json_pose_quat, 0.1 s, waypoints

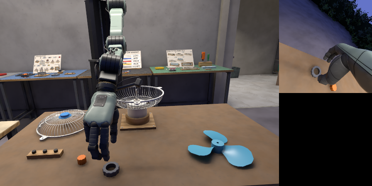R 679 -508 94, 0 0 -100, 57 -82 0, 64, tips 19 15 149, 31 98 150, 8 97 150, -14 48 79. Base. Camera 1068 -725 390, -71 64 -29, 68 73 -4
{"arm": {"position": [0.679, -0.508, 0.094], "rotation": [0.001, -0.955, -0.298, 0.001], "gripper": 0.064, "thumb": [0.019, 0.015, 0.149], "index": [0.031, 0.098, 0.150], "middle": [0.008, 0.097, 0.150], "ring": [-0.014, 0.048, 0.079]}, "base": [0.000, 0.000, 0.000]}

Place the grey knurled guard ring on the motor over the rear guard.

{"arm": {"position": [0.679, -0.508, 0.066], "rotation": [0.001, -0.955, -0.298, 0.000], "middle": [0.008, 0.098, 0.150], "ring": [-0.014, 0.048, 0.080]}, "base": [0.000, 0.000, 0.001]}
